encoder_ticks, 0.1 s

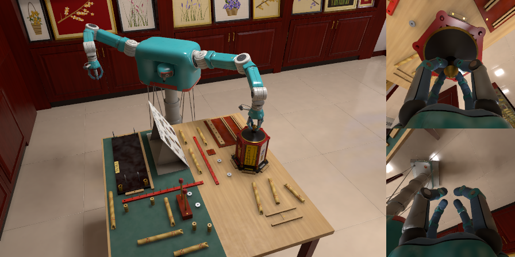R joints 96 105 -86 129 -71 86 -7, 316 -402 334, 0 0 -100, -66 -75 0, 21, tips 0 -17 123, 17 0 123, 0 17 123, -17 0 123. L joints 73 93 -92 56 -66 79 -163, 384 717 253, 0 0 -100, -73 -68 1, 23, tips 0 18 124, 16 0 123, 0 -18 124, -20 0 123. Torso joints 528. Base. Camera 1672 899 1178, -74 -32 -59, -39 92 -2
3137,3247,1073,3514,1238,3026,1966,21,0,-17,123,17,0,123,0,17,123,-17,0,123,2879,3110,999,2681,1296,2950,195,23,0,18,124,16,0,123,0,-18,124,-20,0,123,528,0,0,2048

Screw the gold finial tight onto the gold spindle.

3137,3247,1073,3514,1238,3026,1966,22,0,-17,123,17,0,122,0,17,123,-17,0,123,2880,3111,998,2683,1297,2949,230,27,0,21,123,19,0,122,0,-21,123,-23,0,122,528,0,0,2048
